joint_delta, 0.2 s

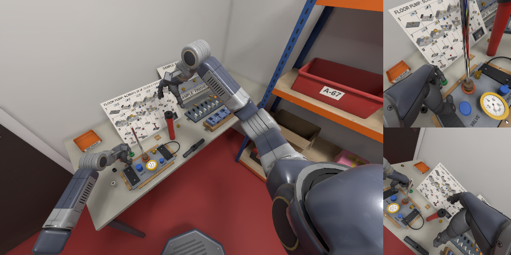R joints 23 73 -48 77 58 -87 1, 604 -95 1128, 0 0 -100, 80 60 0, 96, tips 15 -13 123, 24 106 124, 6 107 125, -10 40 66, -21 39 60. L joints 46 35 -69 76 36 -49 27, 581 155 838, 1 -34 -94, -100 -3 0, 24, tips 17 -20 107, 17 -74 108, 6 -44 74, -10 -40 66, -22 -39 60. Torso joints 639. Base. Camera 110 -25 1499, 64 -21 -74, -31 -95 0

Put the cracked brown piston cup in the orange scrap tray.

R500500500501500500500500t500500500i500500500m500500500r500500500l501500500 L447490506473458528546501t500501500i500500500m500500499r500500500l500500500 B500500500
